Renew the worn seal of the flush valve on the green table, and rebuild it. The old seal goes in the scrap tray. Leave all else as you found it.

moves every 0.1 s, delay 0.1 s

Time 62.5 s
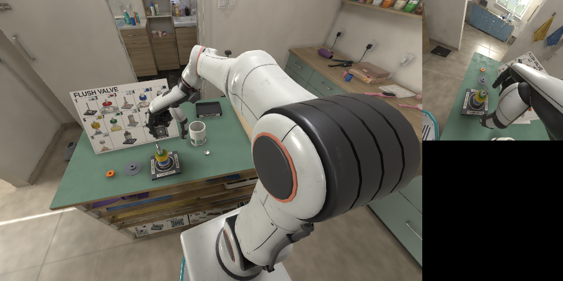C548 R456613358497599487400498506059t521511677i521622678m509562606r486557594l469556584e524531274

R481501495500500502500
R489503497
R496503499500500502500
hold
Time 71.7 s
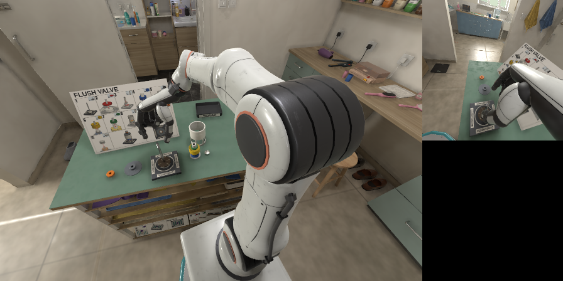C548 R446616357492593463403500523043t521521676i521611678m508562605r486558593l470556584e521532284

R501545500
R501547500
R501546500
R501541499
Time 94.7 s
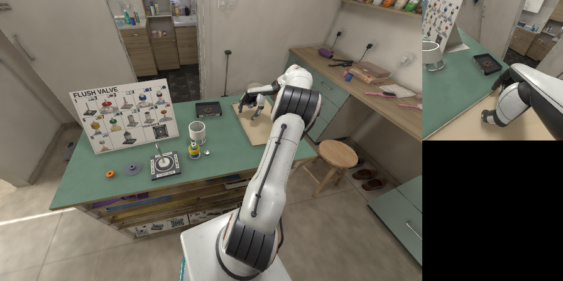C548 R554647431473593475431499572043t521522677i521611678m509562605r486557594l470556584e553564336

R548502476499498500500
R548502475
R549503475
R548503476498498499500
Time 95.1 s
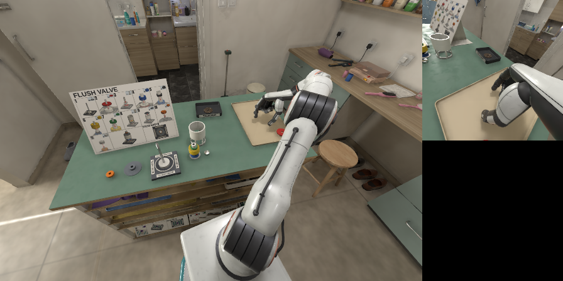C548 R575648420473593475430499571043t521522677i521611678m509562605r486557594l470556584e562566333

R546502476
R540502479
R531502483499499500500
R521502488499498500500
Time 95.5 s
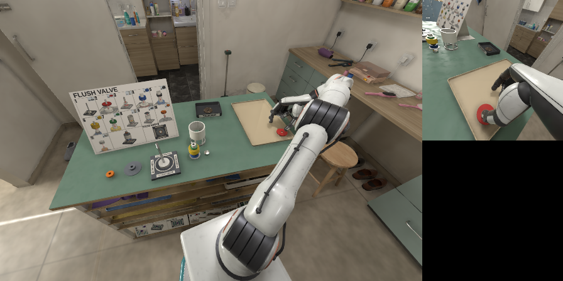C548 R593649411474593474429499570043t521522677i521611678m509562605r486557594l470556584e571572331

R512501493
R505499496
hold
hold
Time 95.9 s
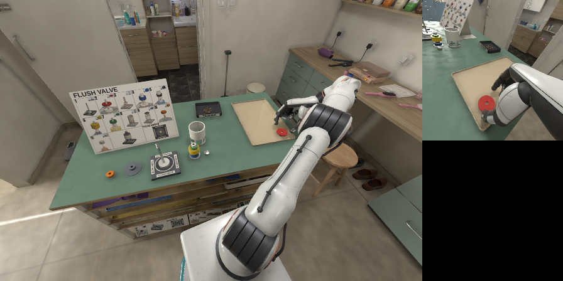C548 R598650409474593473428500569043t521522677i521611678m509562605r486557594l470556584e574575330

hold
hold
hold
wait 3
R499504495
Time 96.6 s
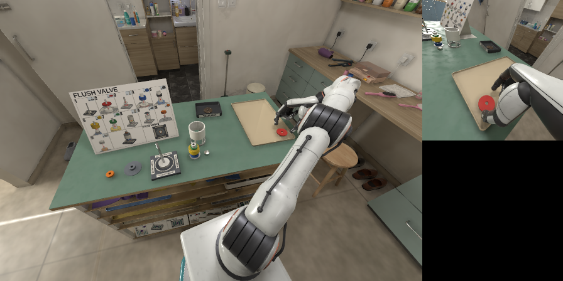C548 R598650409474593472427500569043t521522677i521611678m509562605r486557594l470556584e574575331

R499510492
R499513494
R499512498
R500509499
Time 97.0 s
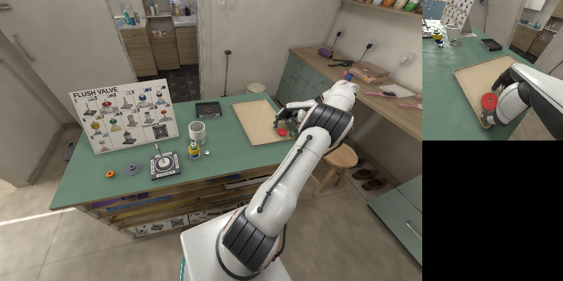C548 R598654407474593472428500569043t521522677i521611678m509562605r486557594l470556584e574574330

R500506499
hold
R499500499
hold
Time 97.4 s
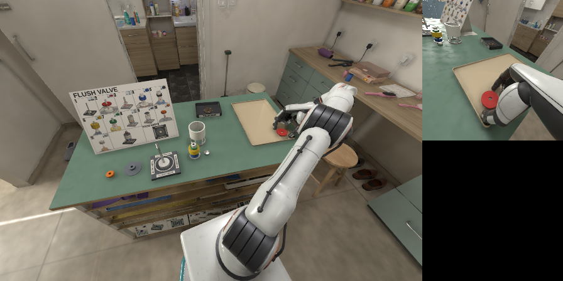C548 R598657407474592472427500569043t521522677i521611678m509562605r486557594l470556584e575575330

hold
R499500499t500503500i500497500
Rt500506500i500495500
Ri500495500
Rt500505500i500494500
Rt499505500i500494500
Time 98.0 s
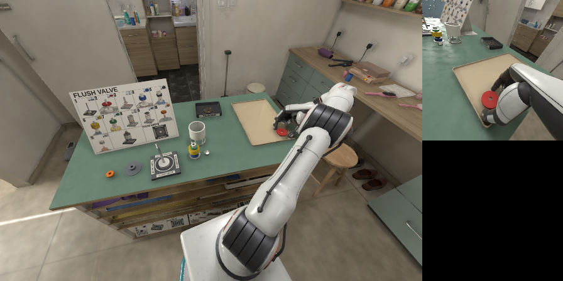C548 R598657407474593472427500569037t522525677i521607678m509562605r486557594l470556584e575575330

Ri500494500
Rt499505500i500494500
Rt499503499i500496499r500500499
Rt500508498i501492498m500500496r500500496l500500497
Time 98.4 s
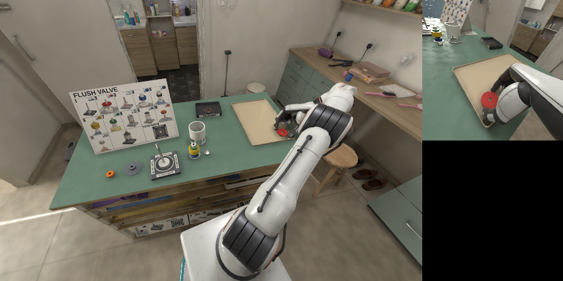C548 R598657407474593472428500569033t522528677i521603679m509562605r486557594l470556584e575575330

Rt500513498i501487497m500499495l501500496
Rr500500496l501501496
Rm500500495r500500496l501501496
R499499499m500500495r500500496
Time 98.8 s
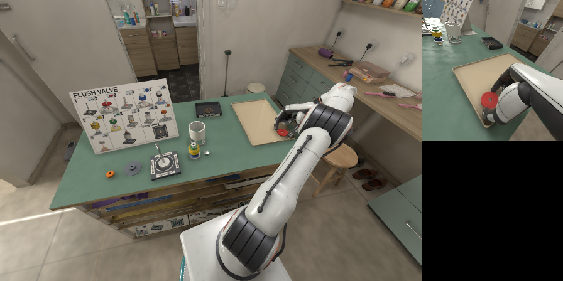C548 R598657407474593472428500569031t522528677i521601678m509561601r486557589l470556580e575575330

R499498499r500501496l500501497
R500496500t501513498m500500496r500501496l500501497
R500490500m500500496r500501496l500501497
R497484498
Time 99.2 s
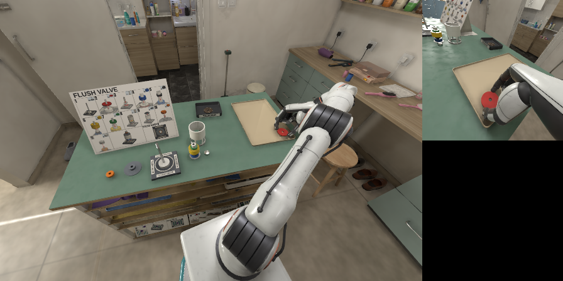C548 R598656407474593472427500569031t521529677i521601678m509561595r486558584l470558576e575575330

R484481494501498500500m500501496r500501497l500501497
R470480489500496500500
R459480486500495500500m500502498r499502498l500501498
R454482484500495500500
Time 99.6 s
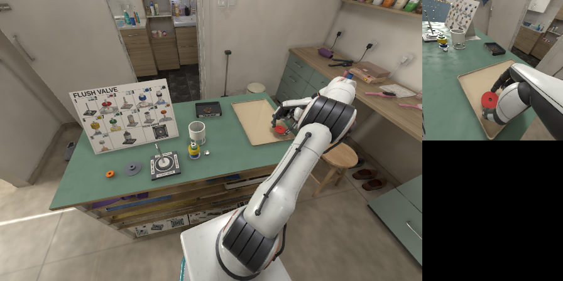C548 R590648404475593472425500566032t522529677i521601678m509562590r486559581l469559573e570567327

R451483483500495500500
R450483483499495500500m500501499r500502499
R450483483499496501500
R451484483499496501500
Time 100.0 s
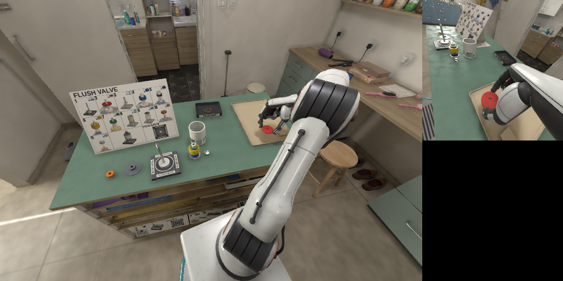C548 R569641397478593470420501560032t522529677i521601678m509564589r486560580l469559572e557552320

R451484483500495501500
R450484483500495501500
R450485483499495501500
R450485483499496501500
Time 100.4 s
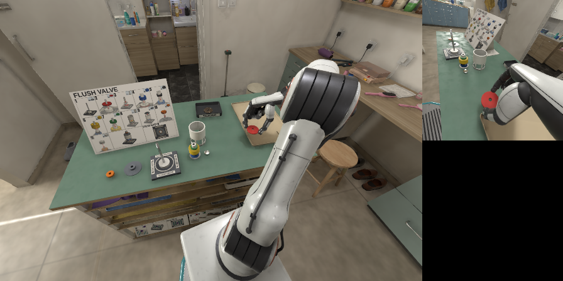C548 R548635390480593469416501555032t522529677i521601678m509564589r486561580l469559572e545543311

R450485483500496501500
R451485483500495501500
R451485483499495501500
R450485483499496501500
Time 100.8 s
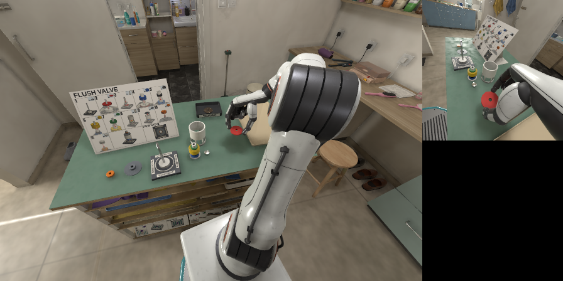C548 R526629383483593468412501548032t522529677i521601678m509564589r486561580l469559572e535537302

R450486483500496501500
R450486483500496501500
R451486484500496502500
R450486483500496502500
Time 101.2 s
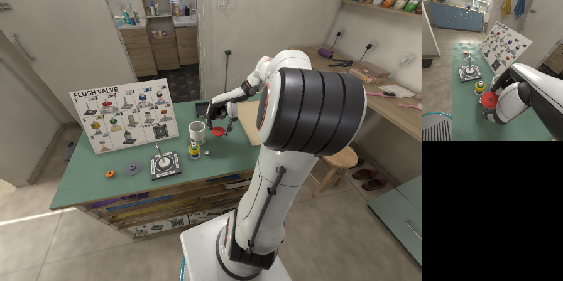C548 R505623376485593466410501543032t522529677i521601678m509564589r486561580l469559572e528533292

R450487483500496501500
R451487483500495501500
R451487484500496502500
R450488483500496502500
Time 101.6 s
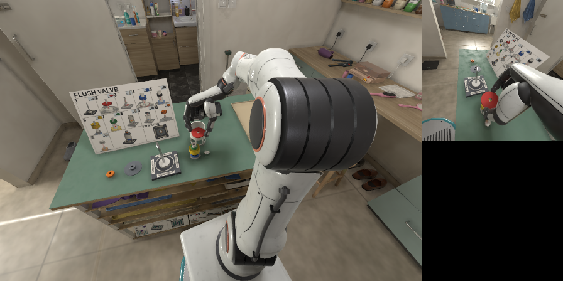C548 R483618369488593465407501536032t522529677i521601678m509564589r486561580l469559572e525532285

R450489482500496501500
R450490483500496501500
R450492484500496502500
R452495484500496502500
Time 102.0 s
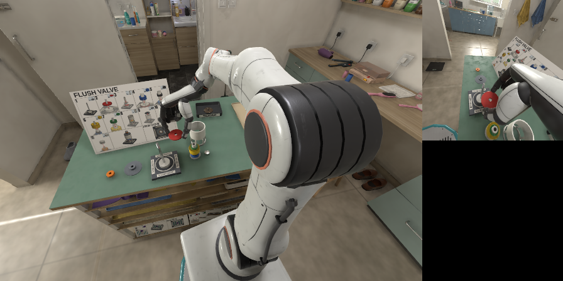C548 R461613361491593464404502529032t522529677i521601678m509564589r486561580l469559572e523531281

R461502486500496502500
R472507490500496502500
R486509496
R496508499
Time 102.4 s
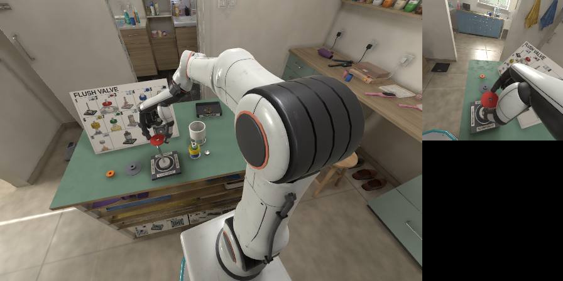C548 R446615356493593463403501523032t522529677i521601678m509564589r486561580l469559572e521532283

R501505500
hold
hold
hold
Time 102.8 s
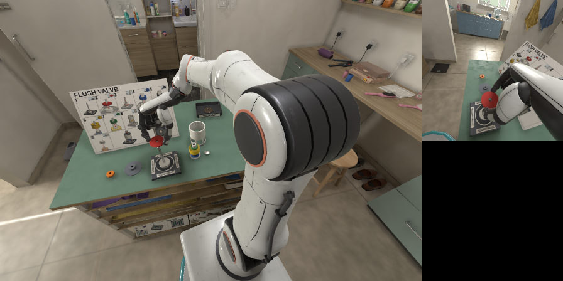C548 R446617356491593463403500523032t522529677i521601678m509564589r486561580l469559572e520532284

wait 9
R501500500
hold
hold
hold
R501500499
R500502499
R499503499
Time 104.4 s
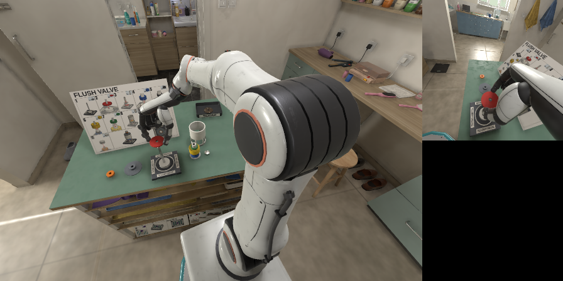C548 R446617356491593463403500523032t522529677i521601678m509564589r486561580l469559572e520532284

R499504499
R500505500
R501505500
R502504500
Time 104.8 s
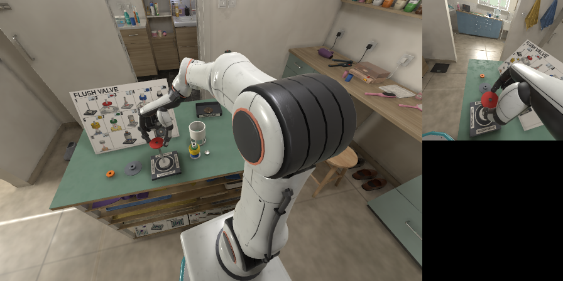C548 R445620356491593463403500523032t522529677i521601678m509564589r486561580l469559572e520532284

R501504499
R501504499
R501504500
R501504500
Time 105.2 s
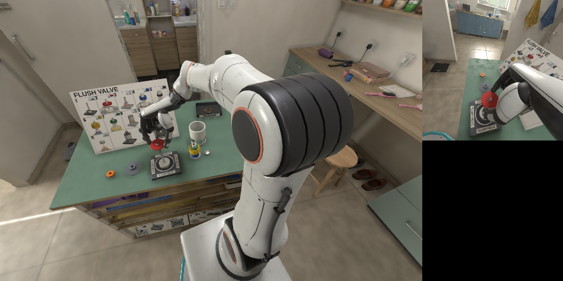C548 R446622356491593463403500523032t522529677i521601678m509564589r486561580l469559572e520532285

R501504500
R501504499
R501505499
R500505500
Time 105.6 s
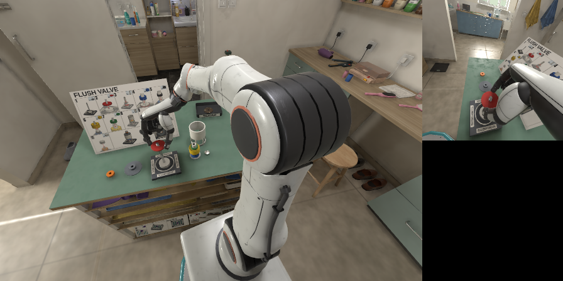C548 R446624356491593463403500523032t522529677i521601678m509564589r486561580l469559572e520532286

R500504500
R501504499
R501504499
R501503500
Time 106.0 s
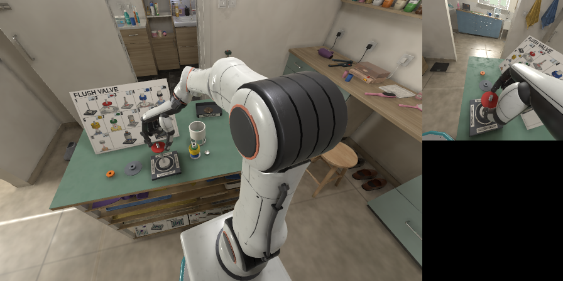C548 R446626356491593463403500523032t522529677i521601678m509564589r486561580l469559572e519532286

hold
hold
hold
R501505499
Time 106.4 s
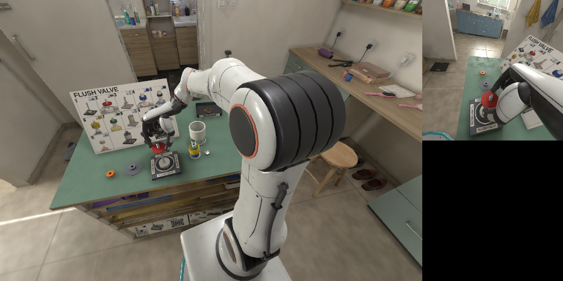C548 R446627356491593463403500523032t522529677i521601678m509564589r486561580l469559572e519532287

R501511499
R501515500
R501517500
R501518499
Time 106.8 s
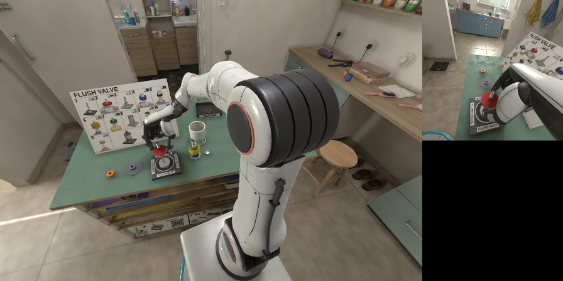C548 R446632356491593463403500523032t522529677i521601678m509564589r486561580l469559572e519533288

R501518499
R501518499
R501518500
R501518500501500500500
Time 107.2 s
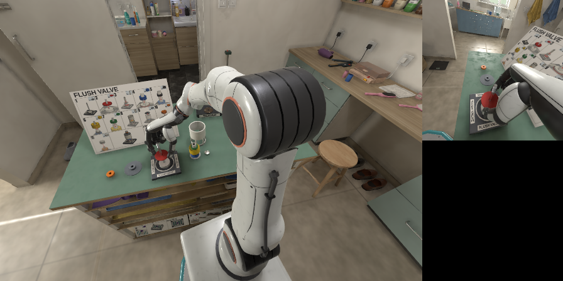C548 R446641356491592463403500523032t522529677i521601678m509564589r486561580l469559572e517533292

R501518499
R501518499
R501517499
R501512499
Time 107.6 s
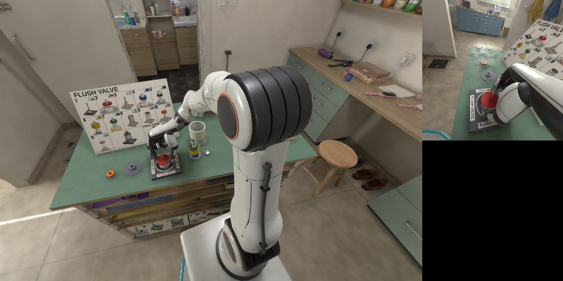C548 R446649356492593463403500523032t522529677i521601678m509564589r486561580l469559572e516534296

R501508499
hold
hold
R501499500
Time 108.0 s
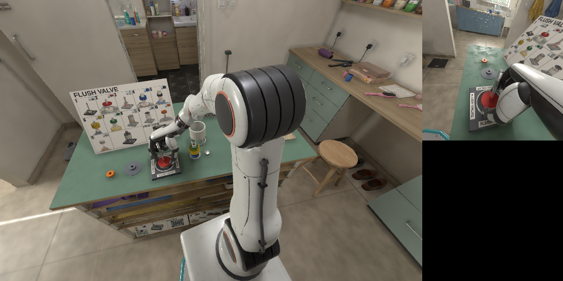C548 R446652356491593463403500523032t522529677i521601678m509564589r486561580l469559572e515535297

hold
Rt500510498i501492499
Rt500503500i500497500
R501498499t500499500i500501500
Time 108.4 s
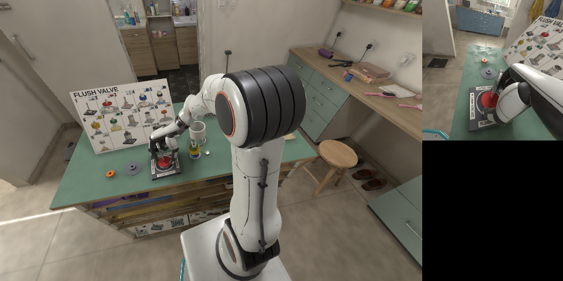C548 R446652356491593463403500523033t522529677i521602678m509564589r486561580l469559572e515535297

Rt500498500i500501500
R501497499t500498500i500501500
R500490500t500498500i500502500
R500480500t500495500i500506500m500499503r500499502l500499502
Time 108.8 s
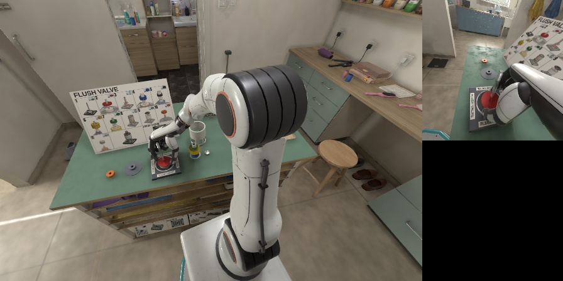C548 R446651356491593463403500523036t521527677i521604678m509564589r486561580l469559572e515535297

R501468499t500495500i500507500m500499508r500500505
R501457499m500499508r500499506l501497507
R501451499t500499500i501502500m500500509r500495506l501499505
R501449499m500499508r500496506l502497505
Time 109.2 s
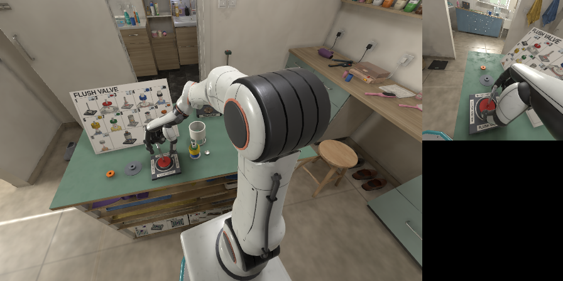C548 R446636356491593464403500523043t521522677i521611678m509563597r486560585l469557577e518533290

R501447499m500499507r500498506l501498504
R504452501r500501505l501498504
R517468507502498500500m500500502r500500503
R532487513504496500500r500500502l500501502
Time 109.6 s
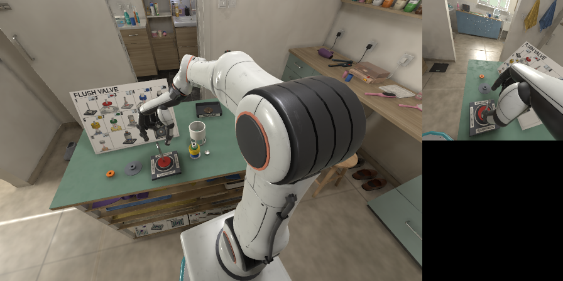C548 R447615357491593465403499523043t521522677i522611678m509562605r486557592l470554583e521532283

R541508517505495500500
R543523518506495500500l500501501
R543531518506495499500
R542532517506495499500
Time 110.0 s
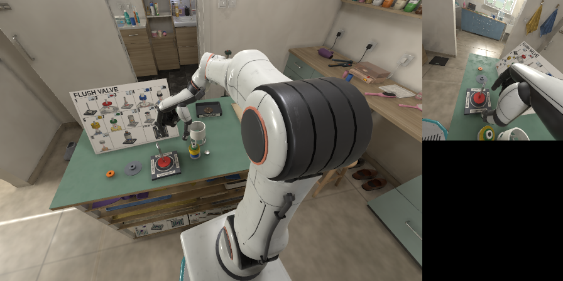C548 R464620364492596473401497516043t521522677i522611678m509562605r486557594l470555584e522532283

R536527514506495499500
R528522510506496499500
R519514506507496499500
R512508503507495499500
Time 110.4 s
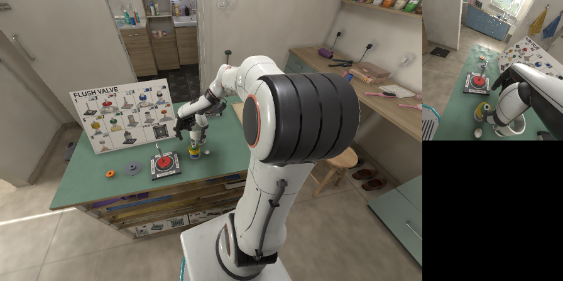C548 R478631370493598482401495510043t521522677i522611678m509562605r486557594l470555584e523532288

R506503501
hold
hold
R500500499
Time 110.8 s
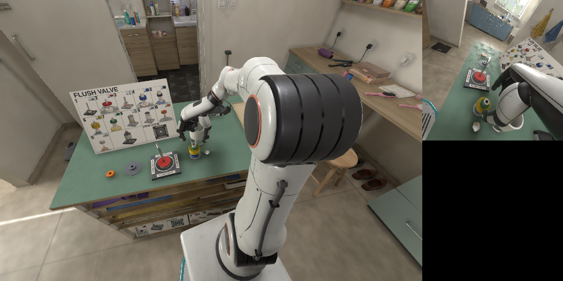C548 R480632371495599486400495506043t521522677i522611678m509562605r486557594l470555584e523532287

hold
hold
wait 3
R500509499t500507500i500494500
R500518499t500512500i500489500
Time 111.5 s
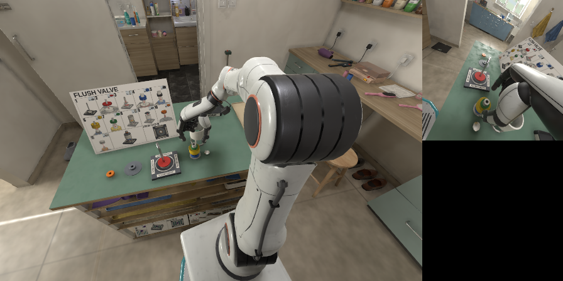C548 R480633371495599486400496506043t521522677i522611678m509562605r486557594l470555584e523532287

R500518499t500513500i500488500
R500510499t500506500i500493500
Rt500503499i500496499m500500499r500501499
R501501500t500501500i500498500m500500501r500501500
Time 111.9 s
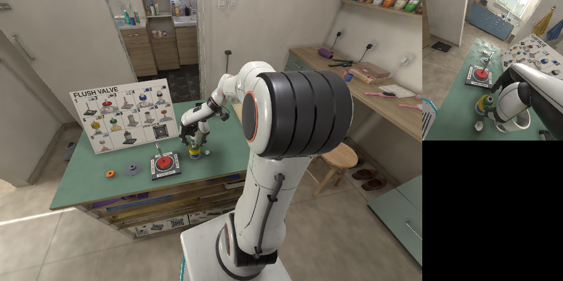C548 R480640371495599486400496506025t521534677i522599678m509562605r486557594l470555584e523533290

Rt500503500i499496500m500500501
Rr500500501
R500499499t500503499i500497499m500500499
Rt500501500i500498500m499500500
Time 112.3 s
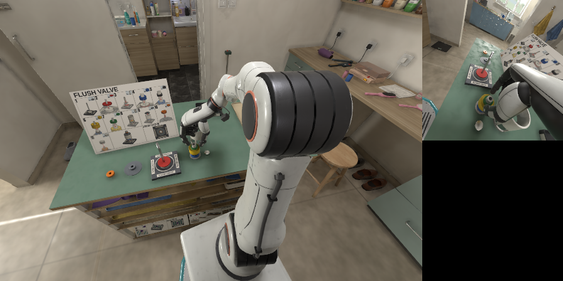C548 R480640371495599486400496506019t522537676i521595678m509562606r486557594l470555584e523533290

R500500499t500504500i500496500
Rt500503501
Rt500504500i500495500
Rt500504500i500495500
Rt500505500i500495500
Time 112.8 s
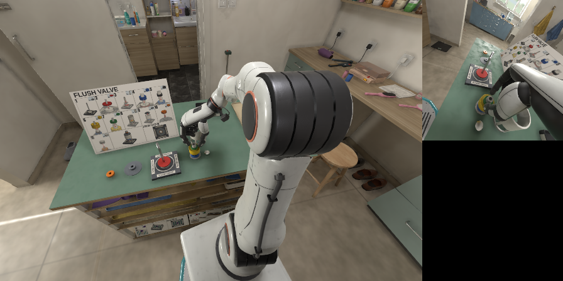C548 R480640371495599486400496506014t522541677i522592678m508561605r486557594l470555584e523533290

Ri500495500
Rt499504500i500495500
Rt499505500i500494500
Ri500499500
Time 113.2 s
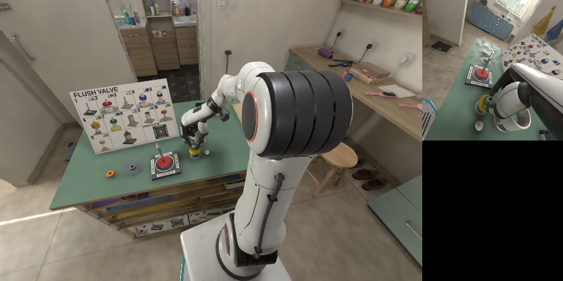C548 R480640371495599486400496506006t522546677i522586678m508561605r486557594l470555584e523533290

Rt501505498i501494498m500500499r500500499
R501500500t501510496i502489496m501500496r500500496l501501497
Rt502514495i503484494l501501496
Ri502486495m500500495r500500496
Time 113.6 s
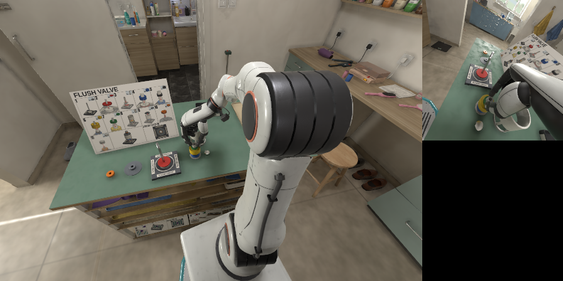C548 R480640371495599486400496506004t521547676i522584678m509562604r486557593l470556584e523533290

Rt502515496m500500495r500500496l501501496
R500496499r499500496
R500488499m500500496r499500496l500501497
R500478499m500500496r500501496l500500497
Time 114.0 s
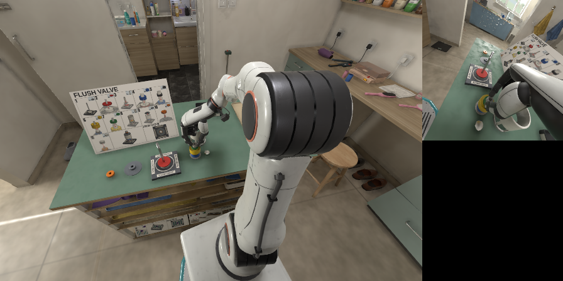C548 R480639371495599486400496506004t522547676i522583678m509562598r486557587l470557578e523533289

R499467499
R494457496m500500496r500501496l500501497
R488450494m500500496l500501497
R482450491m500500496r499501497
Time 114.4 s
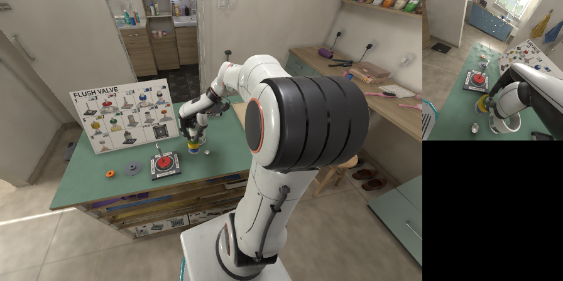C548 R479626370495599487400496506004t522547676i522583678m509562594r486558583l470557575e523532284

R476453488m500501497r499502498l500501498
R470457485
R464461483
R461466482i502487496m500501499r500502499
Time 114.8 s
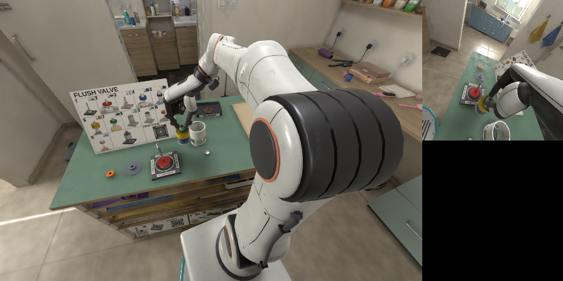C548 R468605366495599487400496506005t522547676i522583678m509563590r486560580l469559572e524531276

R459471481
R463482482
R472499487500500502500
R483510492
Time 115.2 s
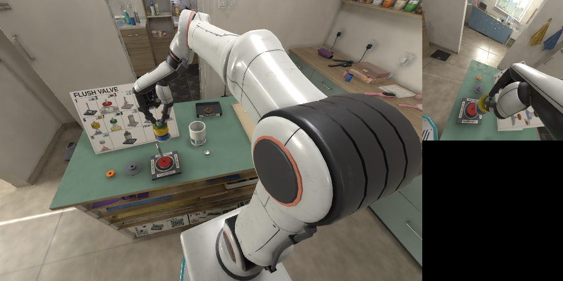C548 R451593358497599486400497506005t522547676i522584678m509564589r486561579l469559572e524531273

R493512497
R500508500
hold
hold
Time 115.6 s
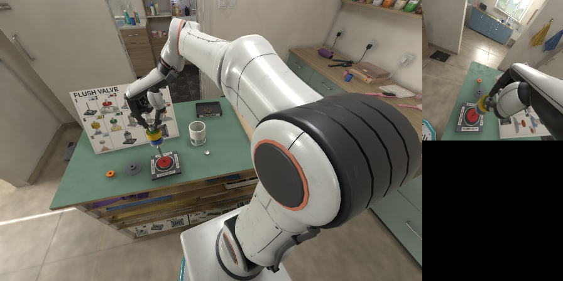C548 R446597356495599486400496506005t522548676i522584678m509564589r486561579l469559572e525531273

R501500500
hold
hold
hold
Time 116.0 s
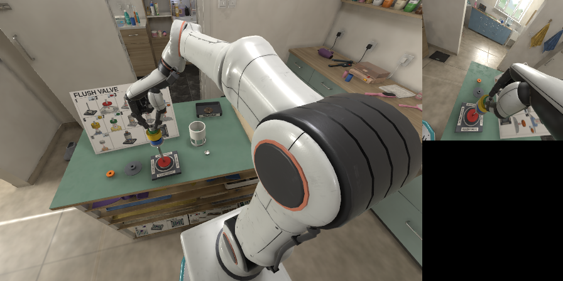C548 R446598356495599486400495506005t522548676i522584678m509564589r486561579l469559572e525531273

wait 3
R500500499
R499502499
R498504500
R499504500
R500504500
